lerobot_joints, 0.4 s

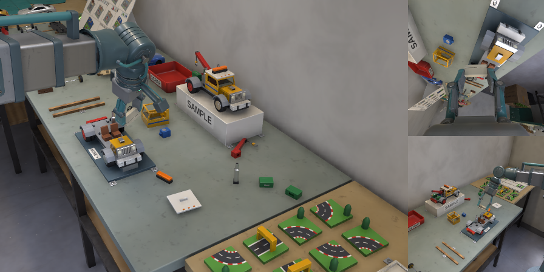R joints 59 83 53 52 26 -72 76, 443 -469 126, 46 5 -89, -58 77 -26, 45. Torso joints 708. Base. Camera -474 -401 620, 82 -23 -53, -26 -96 1
{"j1.pos": 58.9, "j2.pos": 82.9, "j3.pos": 53.3, "j4.pos": 51.6, "j5.pos": 25.9, "j6.pos": -72.4, "j7.pos": 75.6, "grip.pos": 47, "t1.pos": 708.2, "forward.pos": 0.0, "left.pos": 0.0, "turn_left.pos": 0.0}

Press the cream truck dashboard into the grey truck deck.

{"j1.pos": 58.1, "j2.pos": 78.1, "j3.pos": 50.0, "j4.pos": 48.3, "j5.pos": 29.5, "j6.pos": -72.3, "j7.pos": 97.1, "grip.pos": 37, "t1.pos": 708.2, "forward.pos": 0.2, "left.pos": 0.1, "turn_left.pos": 0.0}
